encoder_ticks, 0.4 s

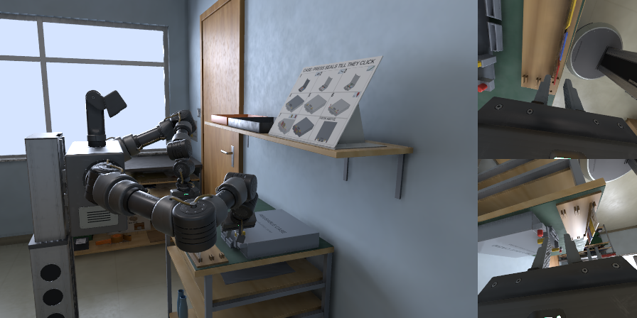R joints 77 64 -69 113 -65 21 59, 479 -263 913, 7 66 -75, -100 7 -3, 27. L joints 114 0 -105 121 -64 13 -57, 370 10 893, 0 -1 -100, -100 -2 0, 26. Torso joints 636. Base. Camera 70 -1346 1381, 36 92 -17, 93 -37 1
2922,2773,1266,3339,1307,2289,2716,27,3346,2043,849,3426,1319,2190,1395,26,636,0,0,2048

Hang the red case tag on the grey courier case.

3071,2732,1171,3430,1184,2236,2816,27,3347,2044,849,3426,1319,2191,1395,26,635,0,0,2048
